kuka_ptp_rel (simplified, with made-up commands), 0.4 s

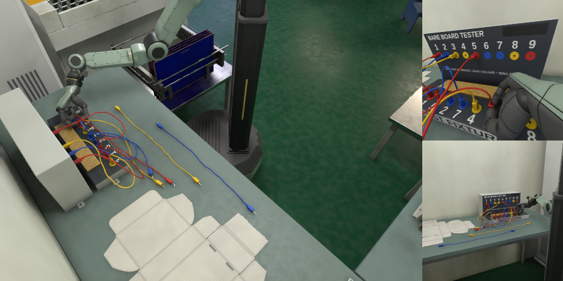R joints -21 30 67 47 -72 -14, 603 407 810, -42 47 -78, 73 68 1, 2, tips 25 40 128, 26 69 130, 8 54 76, -14 52 67. Torso joints 595. Base. Camera 28 1259 1761, 1 -63 -78, -100 -2 0

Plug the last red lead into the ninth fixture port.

PTP_REL {A1 0.04, A2 0.01, A3 0.51, A4 -0.10, A5 -0.38, A6 0.36}
GRIP(7.5)
SET_thumb({thumb_x 0.0, thumb_y -4.2, thumb_z 0.1})
SET_index({index_x -1.4, index_y 4.6, index_z 0.3})
